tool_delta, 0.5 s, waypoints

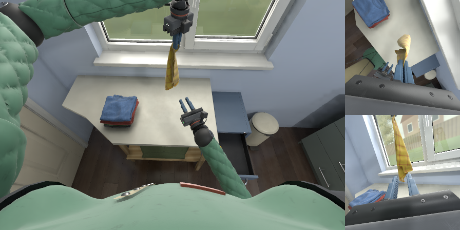R 59 596 460, -40 -14 91, 91 0 41, 24. L 17 376 588, -6 100 6, 73 0 68, 2. Base. Head 0 57. Camera 1636, 0 85 53, 100 0 0

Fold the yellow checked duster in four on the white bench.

R503494507488500498500 L497507500503500457498 B500500500 E500500
